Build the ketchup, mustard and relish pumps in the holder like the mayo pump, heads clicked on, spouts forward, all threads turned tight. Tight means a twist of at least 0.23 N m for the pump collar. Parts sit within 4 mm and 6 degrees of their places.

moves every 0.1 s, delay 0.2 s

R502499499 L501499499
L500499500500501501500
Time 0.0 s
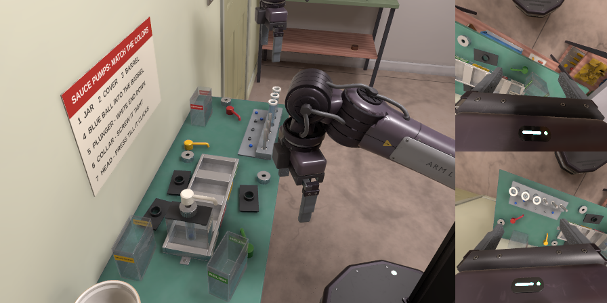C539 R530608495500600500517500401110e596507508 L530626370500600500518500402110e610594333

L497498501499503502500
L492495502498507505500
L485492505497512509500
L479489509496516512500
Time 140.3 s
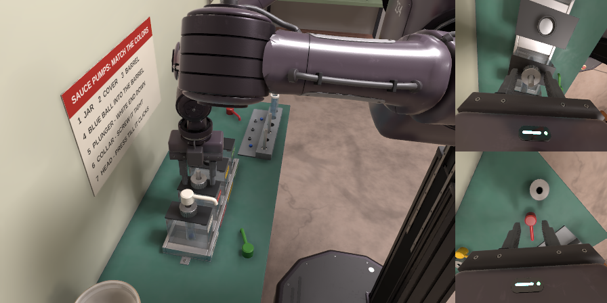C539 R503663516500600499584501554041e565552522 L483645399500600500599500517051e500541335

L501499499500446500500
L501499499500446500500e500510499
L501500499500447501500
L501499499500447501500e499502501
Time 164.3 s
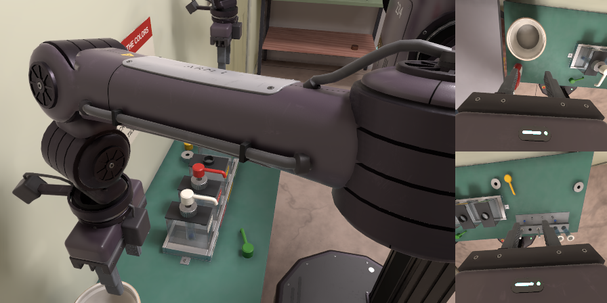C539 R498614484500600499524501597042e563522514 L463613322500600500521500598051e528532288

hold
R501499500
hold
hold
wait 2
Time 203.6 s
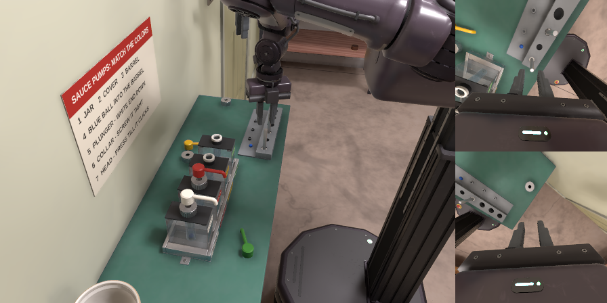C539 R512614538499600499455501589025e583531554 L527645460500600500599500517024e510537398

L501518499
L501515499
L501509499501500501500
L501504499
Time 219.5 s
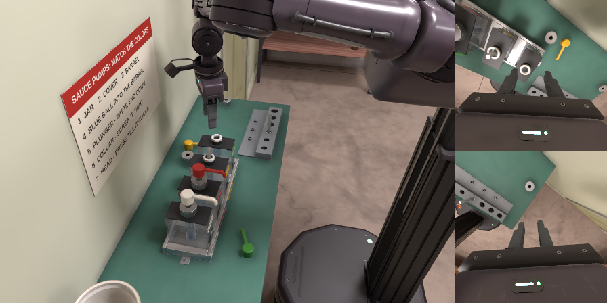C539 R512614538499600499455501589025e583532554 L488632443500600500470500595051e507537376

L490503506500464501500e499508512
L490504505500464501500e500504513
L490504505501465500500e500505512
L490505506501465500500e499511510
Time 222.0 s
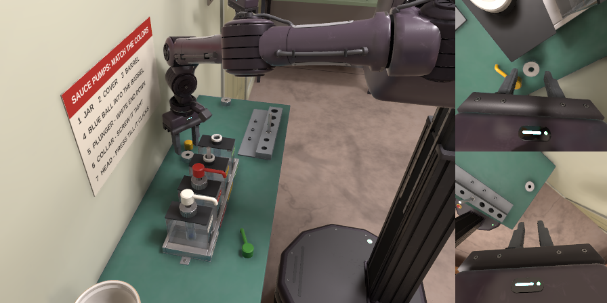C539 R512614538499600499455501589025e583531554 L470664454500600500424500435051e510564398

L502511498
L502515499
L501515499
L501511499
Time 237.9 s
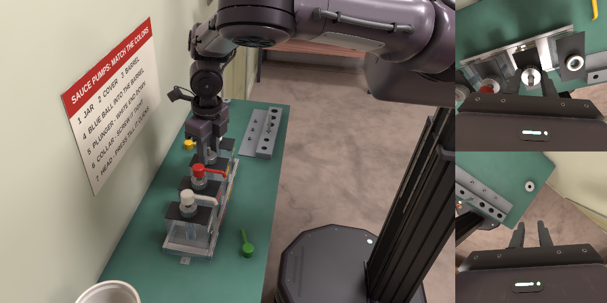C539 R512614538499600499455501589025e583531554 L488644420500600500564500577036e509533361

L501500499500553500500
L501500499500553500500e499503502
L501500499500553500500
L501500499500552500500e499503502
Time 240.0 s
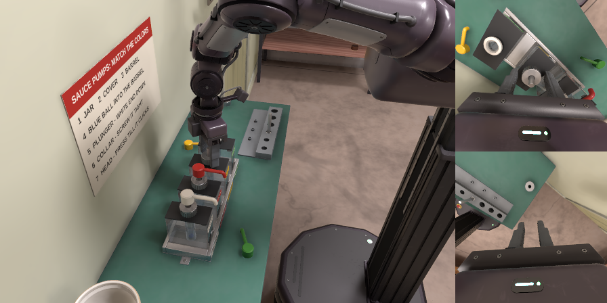C539 R512614538499600499455501589025e583531554 L489645420500600500542500409051e510530363

L501499499500457500500
L501500498500451500500
L501500499500449500500
L501499499500449500500e499510495
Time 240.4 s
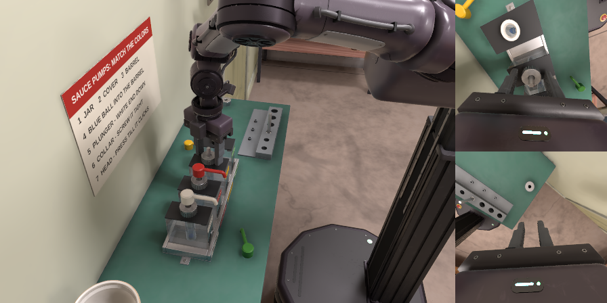C539 R512614538499600499455501589025e583531554 L488645420500600500583500444051e509533361

L501499499500449500500
L501500499500449500500
L501500499500449501500
L501500499500449501500
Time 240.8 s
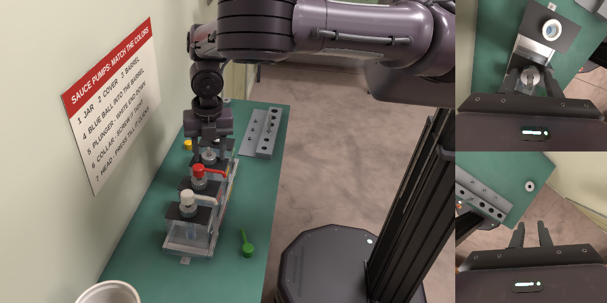C539 R512614538499600499455501589025e583531554 L488645420500600500596500528051e509540358

L501499499501449500500e500510496
L500499499501449500500
L501500499500449500500
L501500499500449500500
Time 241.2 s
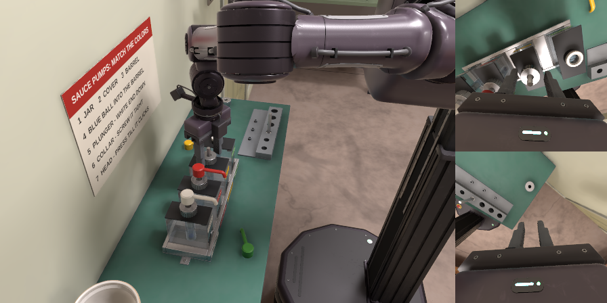C539 R512614538499600499455501589025e583531554 L488645420500600500557500582051e509544356

L501500499500449500500
L501499499500449500500e499499502
L501499499500449500500
L501499500500449500500e499499502
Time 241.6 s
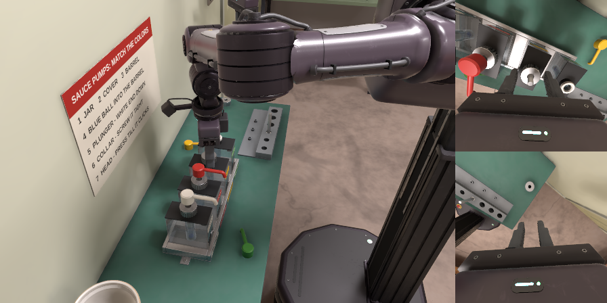C539 R512613538499600499455501589025e583531554 L488645420500600500473500596051e509548355

L501500499500449500500e499497504
L500499499500449500500
L501499499500449500500e500499500
L501500499500449500500e499498502
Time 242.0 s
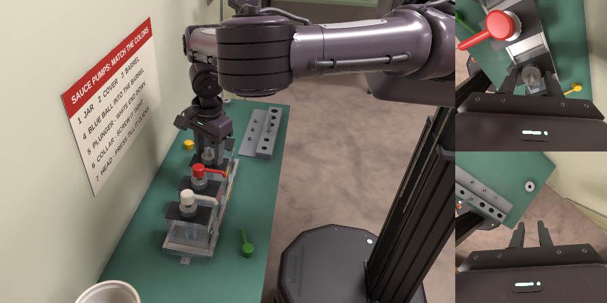C539 R512613538499600499455501589025e583531554 L488645420500600500419500558051e509547355

L501499499500449500500
Re496496498 L501500499500448500500e500500501
Re496503498 L501501498500449500500
L500498499500454501500e500502501
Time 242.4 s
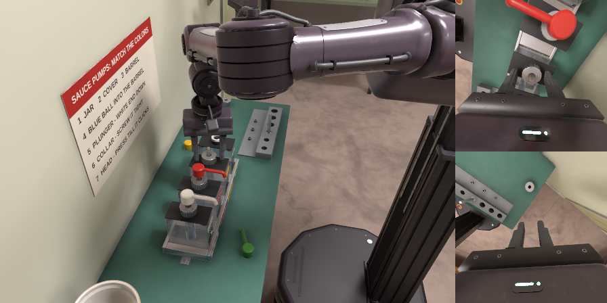C539 R512614538499600499455501589025e583530554 L489645420500600500401500484051e509548355

L501499499500462500500e499496504
L501499499501474500500
hold
L502501499500498500500
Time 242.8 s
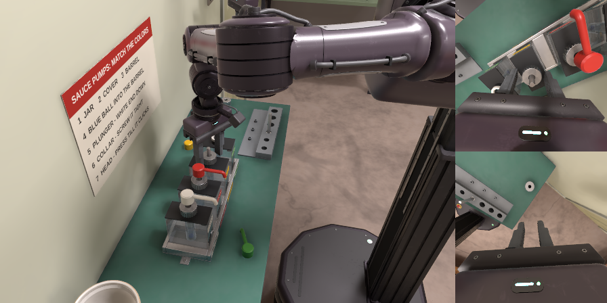C539 R512613538499600499455501589025e583531554 L488644420500600500430500428051e509548355

hold
L501499499500500500500
L501499499500500500480
hold
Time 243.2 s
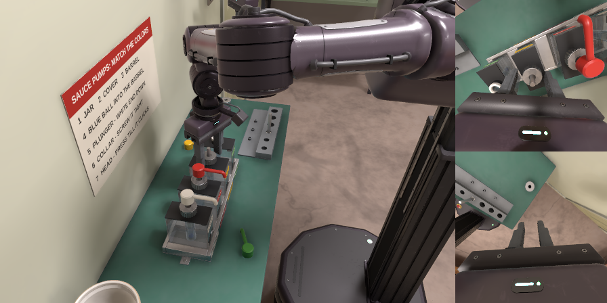C539 R512614538499600499455501589025e583530554 L488645420500600500434500424051e509547355

hold
hold
hold
hold
L501500499500507500500
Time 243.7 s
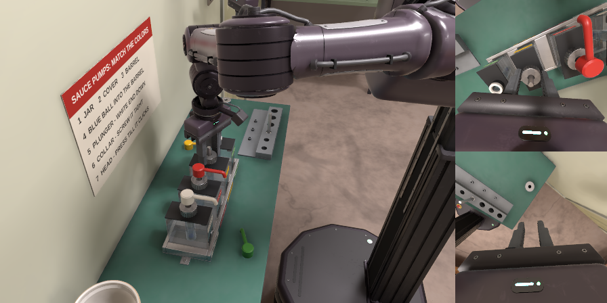C539 R512614538499600499455501589025e583530554 L488645420500600500434500424036e509547355

L501500499500520500494
L501500499500534500500e499491506
L501500499500545500500
L501500499500551501500
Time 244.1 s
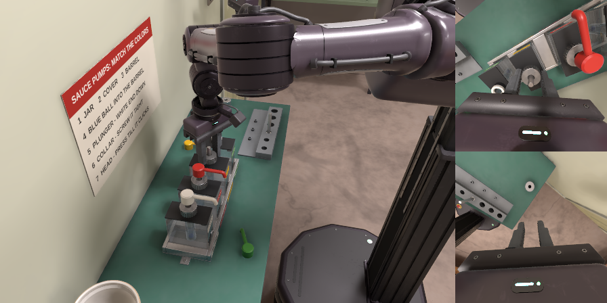C539 R512614538499600499455501589025e583530554 L488645420500600500424500434036e509547355

L501500499500552501500e500488505
L501500499500553501500
L500500499500553500500
L500500499500553500500
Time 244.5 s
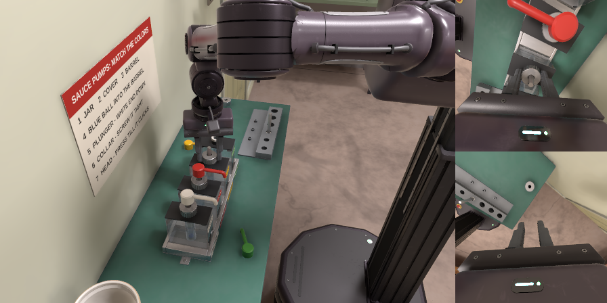C539 R512614538499600499455501589025e583531554 L488645420500600500401500512036e509540357

L500500499500553501500e500488509
L501500499500553501500
L501500499500553501500
L501500499500554500500e500496503
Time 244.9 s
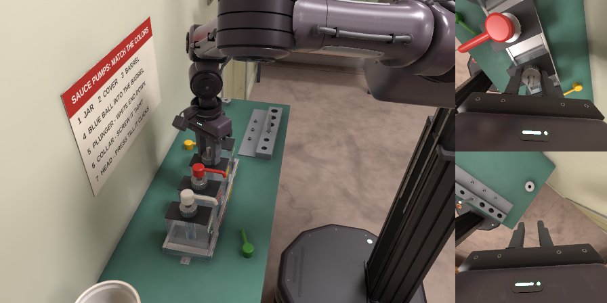C539 R512613538499600499455501589025e583531554 L488645420500600500432500574036e509537359

L500500500500553500500e499504500
L500500500501553500500
L501500500501553500500e499503500
L501500500501553501500
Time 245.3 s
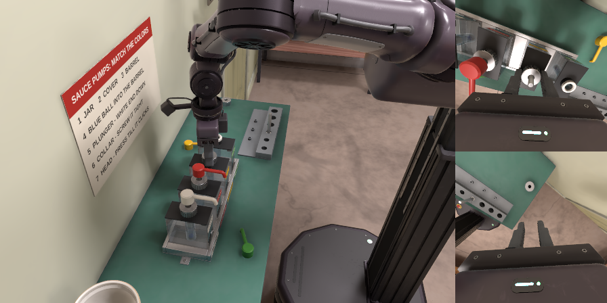C539 R512614538499600499455501589025e583531554 L488645420500600499516501599036e509534361

L501500499501553501500e500501501
L501500500500553500500e499502502
L501500500500553500500e499503501
L501500499501553500500
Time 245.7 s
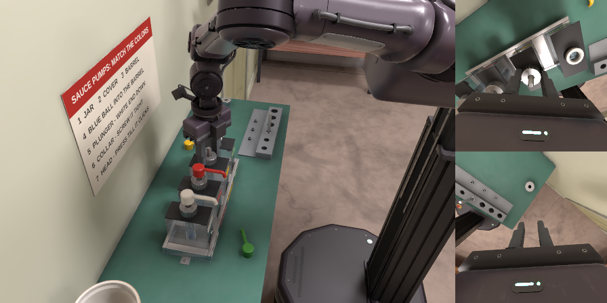C539 R512614538499600499455501589025e583531554 L488645420500600500577500564036e509534361

L501500499501553500500e500501501
L501500500500548500500e499503502
L501500500500540499500
L501500500500527499500e499501501
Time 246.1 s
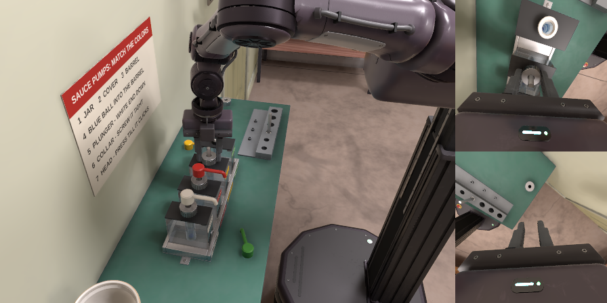C539 R512614538499600499455501589025e583531554 L488645420499600500598501480036e509534361

L501500499500512500500
hold
hold
hold
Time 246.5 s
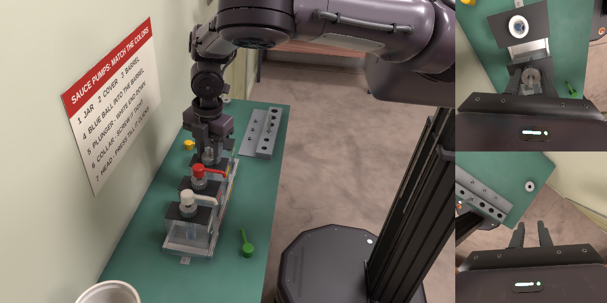C539 R512613538499600499455501589025e583531554 L488645420499600500586500450036e509534361

L501500500500509499500
L501500500500520499500
L501500500500528500500
L501500499500532500500
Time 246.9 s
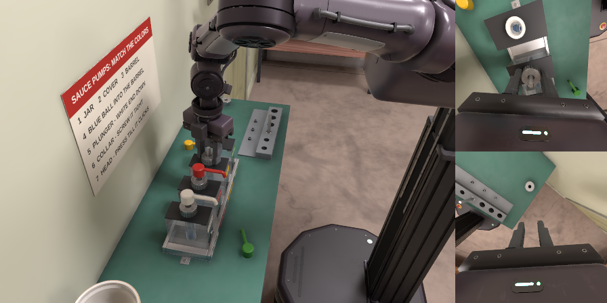C539 R512613538499600499455501589025e583531554 L488645420500600500578500438036e509533362

L501500499500529500500
L501500499500523499500
L501500500500513499500
L501500500501505500500
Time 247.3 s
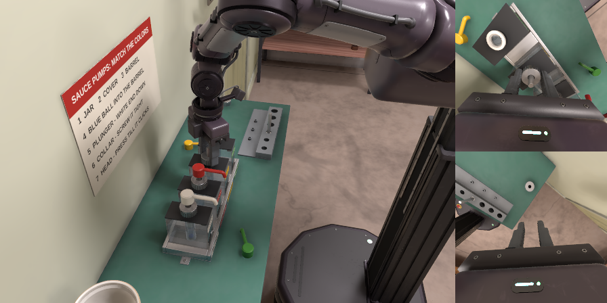C539 R512614538499600499455501589025e583531554 L488645420499600500549500413036e509531363

hold
hold
L501500500500505500500
L501500500500510500500
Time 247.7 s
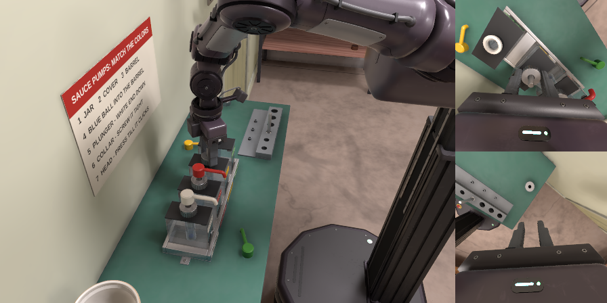C539 R512614538499600499455501589025e583531554 L488645420500600500542500409036e510530364

L501501500501513500500
L501501500501513500500
hold
hold
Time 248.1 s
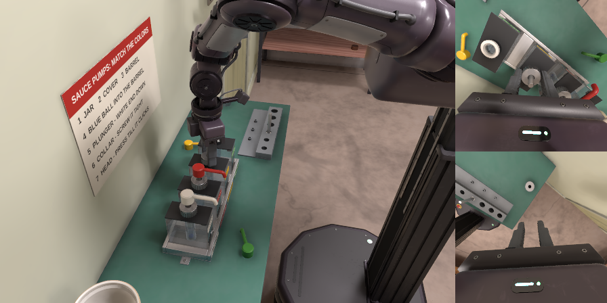C539 R512613538499600499455501589025e583531554 L488645420500600500531500405036e510529364

hold
L500500500500503501515
hold
hold
hold
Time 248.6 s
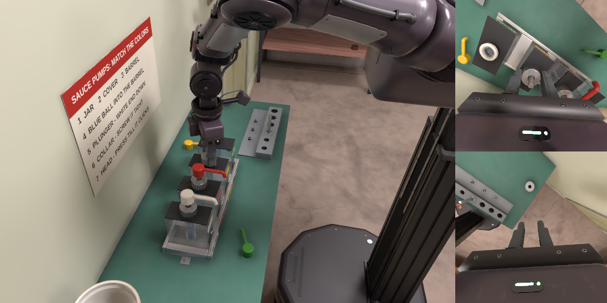C539 R512614538499600499455501589025e583531554 L488645420500600500527499404036e510529365

hold
L501500499
R502500496 L501496499501500500500
R504502491501498500500 L501490498
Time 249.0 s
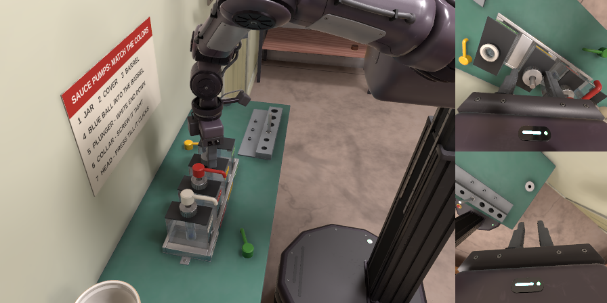C539 R512614538499600499455501589025e583531554 L488645420500600500525500403051e510529365

R507505484501495500500 L503482497500499500500
R509509477500492500500 L505473496500497500500
R512513470500489500500 L510467493500493500500
R514516463500486500500 L518466487500486500500
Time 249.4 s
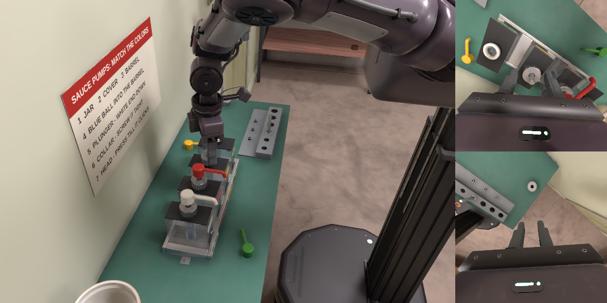C539 R513616533500600500450500587025e583531554 L489640420500600500526500404051e512525362

R516518457500484500500 L525470481500479500500
R517519454500484500500 L530476475500472500500
R517520454500484500500 L531483472500468499500e514506462
R517520454500483500500 L528488471500466499500e514511463
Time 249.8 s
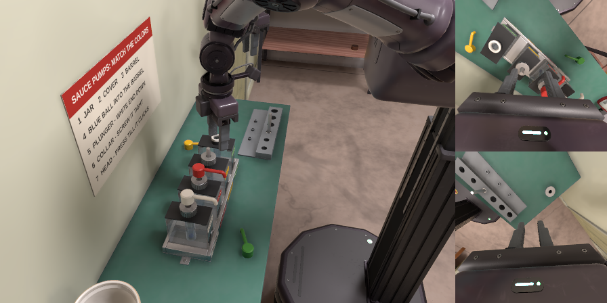C539 R518622519500600500435500576025e580533554 L496627415499600500545500411051e516520353

R516520455499483500500 L523492472500464500500
R516520456499484500500 L518493474500464500500
R515519460500486501500 L513494475500464500500
R514519466500487501500 L508494476500464500500
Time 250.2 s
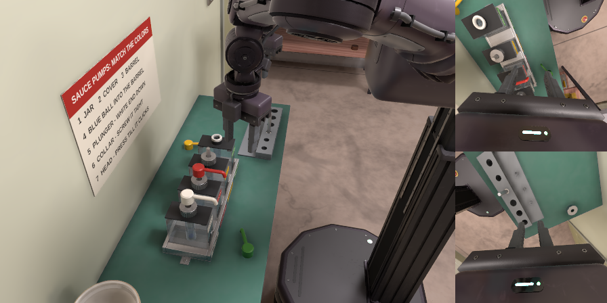C539 R526633497500600500416500554025e568535548 L508621401499600500587501450051e526524333

R511519473499490500500e478506484 L502494477500464499500e515506483
R508518480499493500500 L495495479499464499500e512503487
R505514487500495500500 L489495482499464500500e509502490
R504510493500497500500 L484494483500464500500e508502492
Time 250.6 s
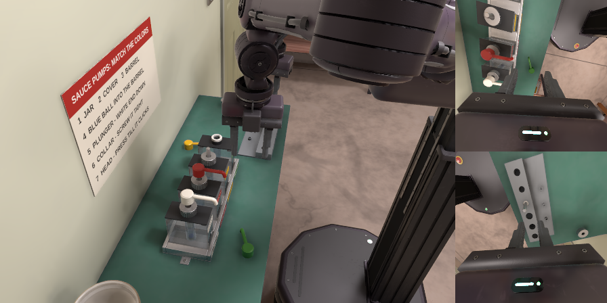C539 R531641483500600500408500539025e558538542 L510618391500600500600500504051e533527323

R503506496 L479494484500464500500e505502494
L474494484500464500500e500502500
L469495486499465500500e495499504
L465495489499468500500e490497509
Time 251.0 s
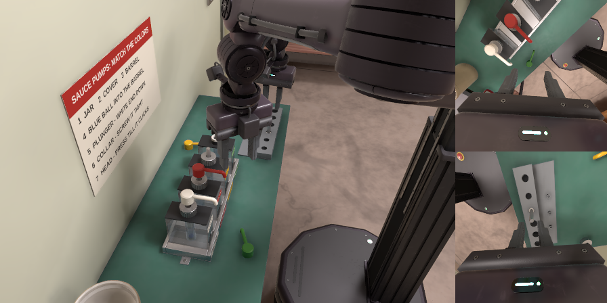C539 R532645479500600500406500535025e555539540 L502616383500600500583500556051e536528320

L465495491500471501500e489497511
L467496493500474501500
L471496494500479501500
L476496496500483500500
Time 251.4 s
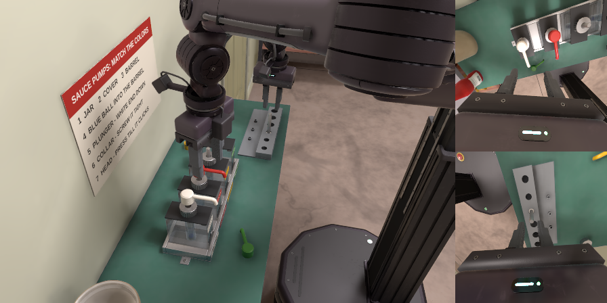C539 R532645479500600500406500535025e555539540 L486615378500600500547500588051e532527324

L482497498500488500500
L487498499500492501500
L493498499500495501500
hold
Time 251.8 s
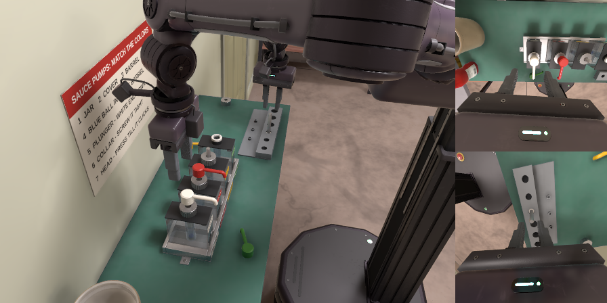C539 R532645479500600500406500535025e555539540 L477614377501600500527500596051e529527327

L501499500
hold
hold
hold
R501500501
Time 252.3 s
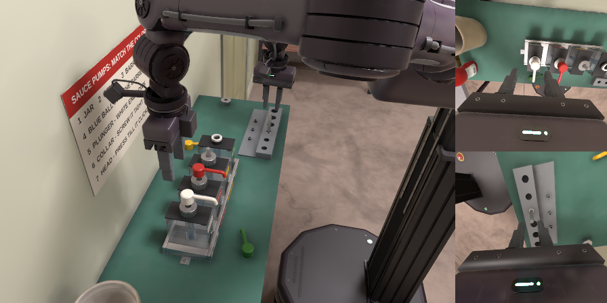C539 R532645479500600500406500535025e555539540 L474613376500600500523500597051e528527328

R501500502 L502499502
R501500502
hold
hold
R501505500500499500500
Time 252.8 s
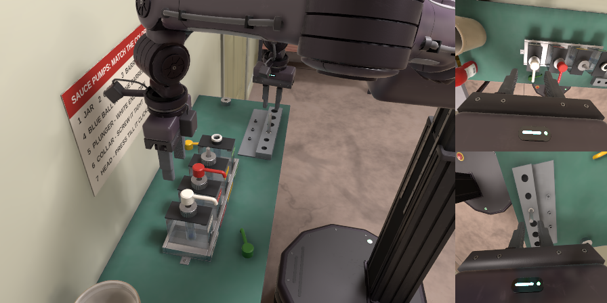C539 R532645480500600500406500535025e555539540 L474613377500600500523500597051e528527328

R501511500
R501516500
R501518500
R501515500
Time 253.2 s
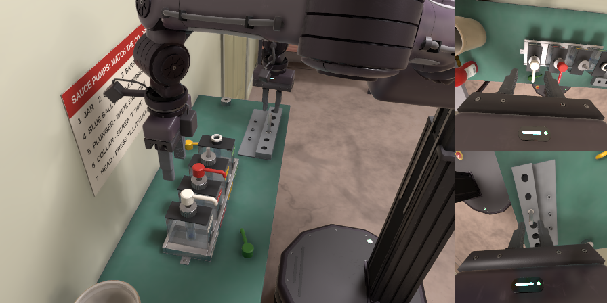C539 R532649480500600500406500534025e555541540 L474613377500600500523500597051e528527328

R501510500
hold
hold
hold
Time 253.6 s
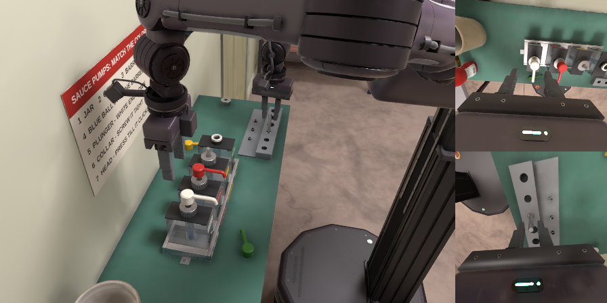C539 R532655480500600500406500534025e553545538 L474613377500600500523500597051e528527328

hold
R501500500500500500475
hold
hold
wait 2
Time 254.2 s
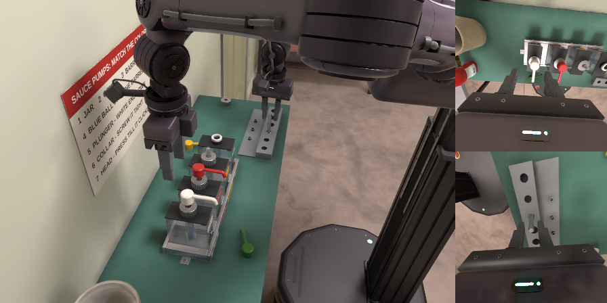C539 R532655480500600500406500534015e553545538 L474613377500600500523500597051e528527328

hold
R501498501
R501494501
R501488500
R500479500
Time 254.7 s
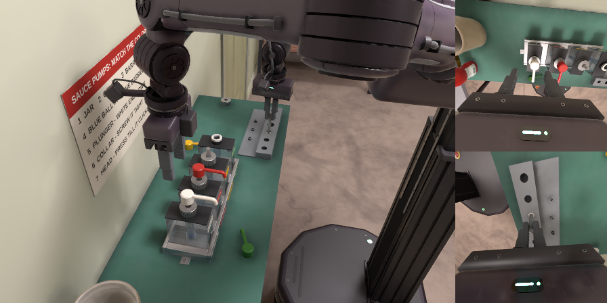C539 R532654480500600500406500534008e553544539 L474613377500600500523500597051e528527328

R499472499
R497465496
R493463492500501500500
R485466484500502500500e492480486
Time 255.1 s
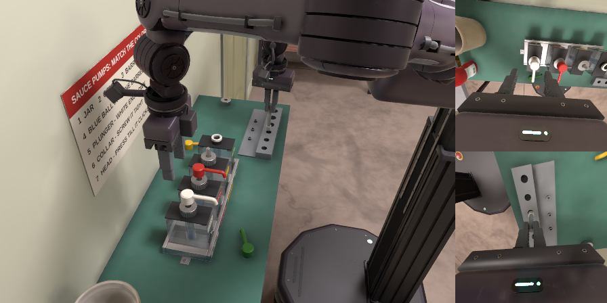C539 R532644479500600500406500534008e555538540 L474613377500600500523500597051e528527328

R478472477500502500500
R472477471500503500500
R469481467500503500500
R467482466500503500500
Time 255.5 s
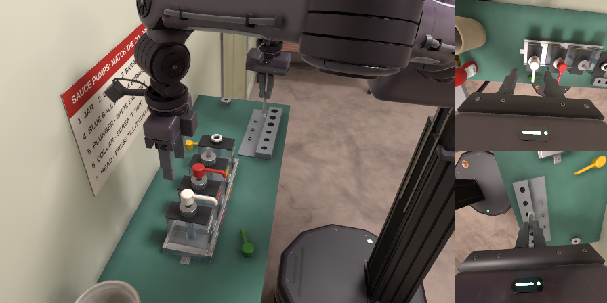C539 R525632473500600500407500536008e552532535 L475613377500600500523500597051e528527328

R467483466500503501500
R468483467500503501500e483492460
R470485469500503500500e488485458
R473488472499503500500e491487461
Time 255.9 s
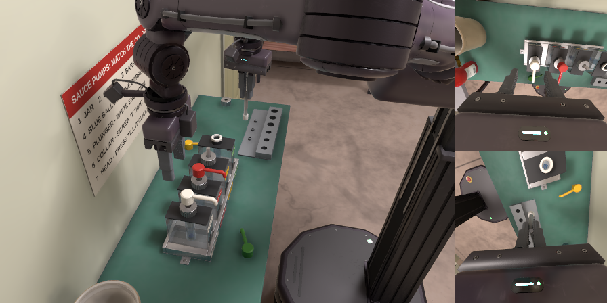C539 R510624458500600500409500541008e543529520 L474613377500600500523500597051e528527328

R476492475499502501500e491497467
R481500481500502501500
R486507487
R492509493
